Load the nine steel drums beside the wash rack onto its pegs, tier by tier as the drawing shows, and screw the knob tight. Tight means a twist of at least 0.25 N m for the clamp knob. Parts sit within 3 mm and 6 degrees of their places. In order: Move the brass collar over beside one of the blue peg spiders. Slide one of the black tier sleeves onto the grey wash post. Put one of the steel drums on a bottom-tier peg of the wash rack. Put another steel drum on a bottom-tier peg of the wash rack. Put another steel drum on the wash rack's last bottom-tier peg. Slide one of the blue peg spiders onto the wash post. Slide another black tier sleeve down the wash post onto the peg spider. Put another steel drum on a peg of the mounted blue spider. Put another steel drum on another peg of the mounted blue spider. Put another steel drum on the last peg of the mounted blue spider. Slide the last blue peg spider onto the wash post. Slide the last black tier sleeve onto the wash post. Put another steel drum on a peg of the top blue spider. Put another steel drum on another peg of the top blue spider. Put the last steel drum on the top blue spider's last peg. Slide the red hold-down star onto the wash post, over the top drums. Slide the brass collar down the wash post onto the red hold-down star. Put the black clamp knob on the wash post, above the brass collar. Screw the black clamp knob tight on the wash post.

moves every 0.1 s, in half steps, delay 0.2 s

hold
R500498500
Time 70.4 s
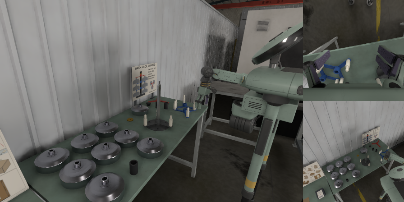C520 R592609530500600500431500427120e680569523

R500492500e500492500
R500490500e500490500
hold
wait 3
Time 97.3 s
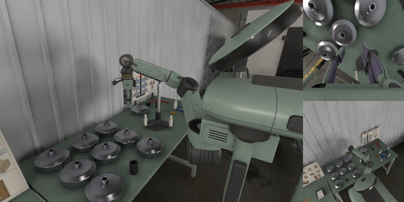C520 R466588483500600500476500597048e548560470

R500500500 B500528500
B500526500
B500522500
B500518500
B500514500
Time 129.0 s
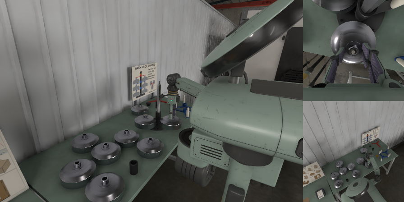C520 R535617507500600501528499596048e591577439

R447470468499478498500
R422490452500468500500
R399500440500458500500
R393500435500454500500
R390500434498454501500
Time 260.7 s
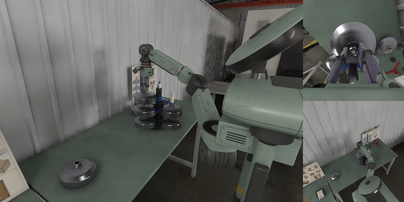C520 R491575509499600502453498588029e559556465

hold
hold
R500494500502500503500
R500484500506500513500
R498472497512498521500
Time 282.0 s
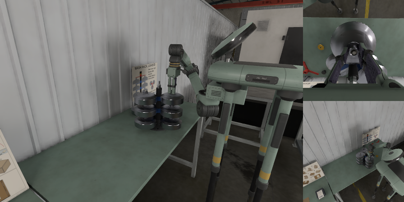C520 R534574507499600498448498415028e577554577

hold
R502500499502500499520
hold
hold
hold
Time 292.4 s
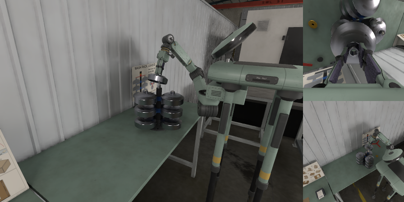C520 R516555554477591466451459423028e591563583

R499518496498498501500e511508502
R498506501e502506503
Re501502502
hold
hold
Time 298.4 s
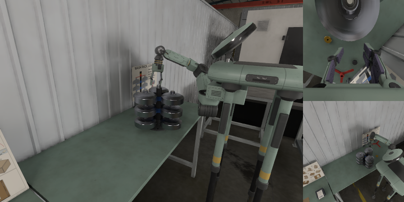C520 R509580572491599490400491498056e597555579

R496546587493590500500
R500544587493590504500e526530514
R504544589494592509500e533534514
R508546591496594512500e539542515
R512544589497594514500e544542511
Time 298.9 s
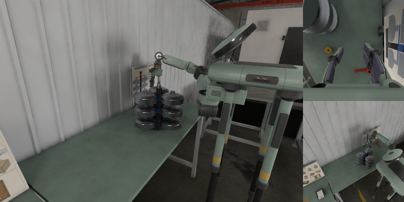C520 R507590593488599489426499568056e599561582

R514542585497590514500e539528505
R519544589499590513500
R522544589500592510500
R525544587500590510500
R527544586501590509500e512504499
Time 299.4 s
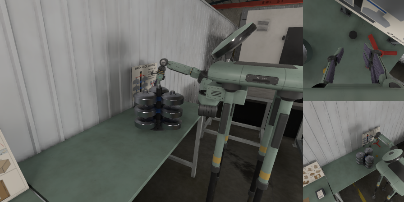C520 R511604620472596504511499599056e608569584

R527542586501588504500e498522508
R525542584499586503500
R523544574499578498500
R519542557501562494500
R512540535501542494500
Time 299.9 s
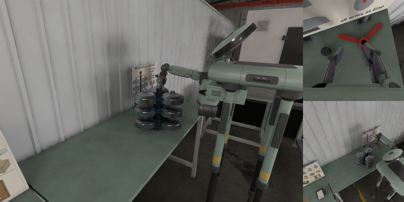C520 R518616643479595524581503559056e609572585

R506538520501522494500
R503530508501510497500
R498514501
hold
hold
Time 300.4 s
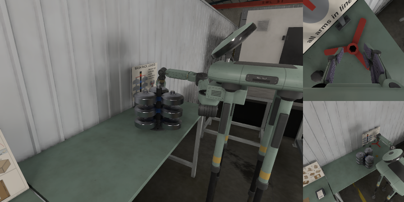C520 R521625652492595529596500529056e602573586

hold
hold
R498508501
R495518503500498500500
R495532503
R497540502
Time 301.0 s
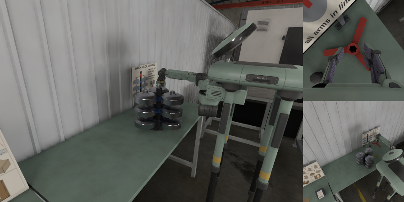C520 R521628652492595529596500528056e602574587

R500536500
R500526500
R502514499
R500506500503500501470
R500500500
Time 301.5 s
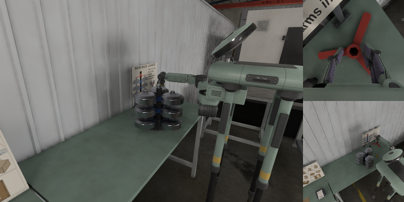C520 R520636652491595529596500529056e602578588

R500498500500500500500
hold
hold
hold
hold
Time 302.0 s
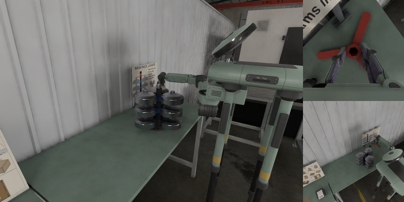C520 R520636652491595530596500529041e603578588

hold
R500498500
R500486500
R499466496500498500500
R499436484500490500500
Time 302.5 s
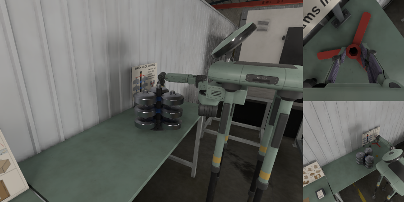C520 R520636652491595530596500529040e603578588

R498410468500480500500
R496394447501466502500
R495394428501454502500e536476485
R496392418501448502500e537494490
R496392418502446503500e533490488
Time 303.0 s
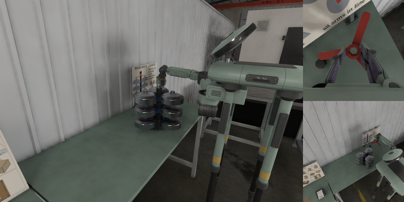C520 R519616644485595528589500546040e606570585

R496388416503444505500e529478483
R496390416503446505500e522474483
R495390417502446506500e512476485
R495394417502446506500
R495396414503446505500
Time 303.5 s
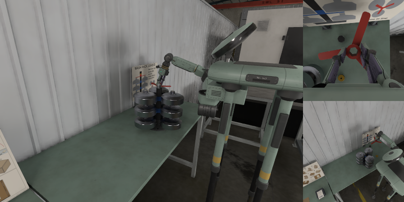C520 R518588622470593519555501583040e614566581

R493396408505444504500
R494406402502446503500e479484497
R496418397502444503500e473494503
R494432388503444505500
R494446384502444506500
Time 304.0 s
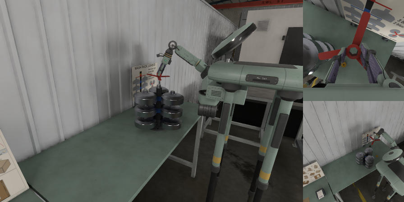C520 R517562598461592504509499600040e612560579

R494462376501444502500
R494474369501444497500
R494486362501444494500
R497494367502446492500
R497498374502448492500
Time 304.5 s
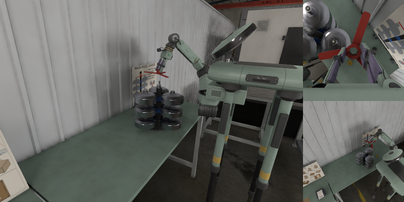C520 R516552569461591488464497593040e605558579

R496498380502452492500
R496498397501464494500
R498500415501476497500e454494497
R499500431499488498500
R498502436499494498500
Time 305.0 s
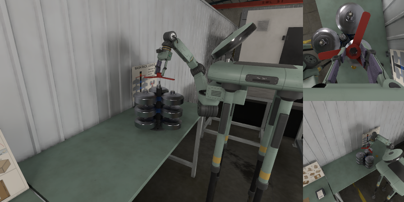C520 R514552537476594477428499569040e591554578

R497500446501498497500
R499500460502500496500
R500498478502500496500
R500498493
hold
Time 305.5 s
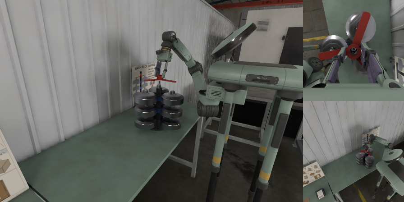C520 R514553521480595477424500565040e585551576

hold
hold
R498502501500502500500
R498510501
R498516501499502498500
R498518501
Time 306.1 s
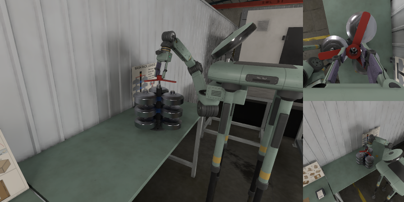C520 R514553521480595477424500565040e584550576

R500520500
R502522499
R500522500
R501522502
R501522502
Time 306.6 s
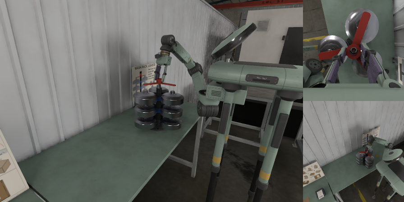C520 R513559521481595477425501566040e585553578

R500520500
R500518500
R502514499
R501506502
R501500502
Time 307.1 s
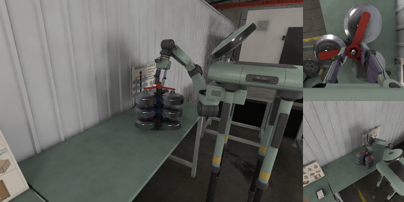C520 R513565521481595477425501566040e586557580

hold
hold
R500498500500500500500
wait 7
R500500500500500500516
hold
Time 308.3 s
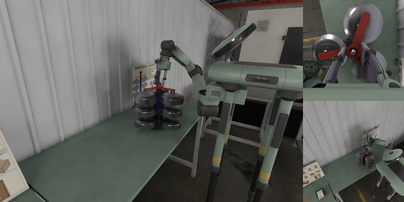C520 R513566521481595476425502566040e586557580

hold
hold
hold
hold
R500496500
R500486500501500502500
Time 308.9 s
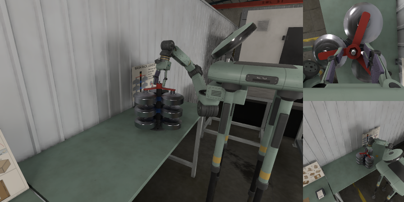C520 R513566521481595476425502566056e586557580

R501472502501500502506
R508458512502502499500
R518452527502506499500
R535470556503512498500
R553492582506516494500
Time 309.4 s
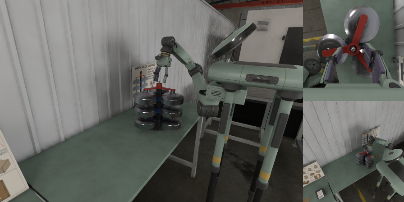C520 R514559523481595477426501567062e586555578

R562518598507520493500
R563538600507524493500
R557566592506524491500e600532502
R549588580506524491500e605532494
R544606569508524490500e604526483
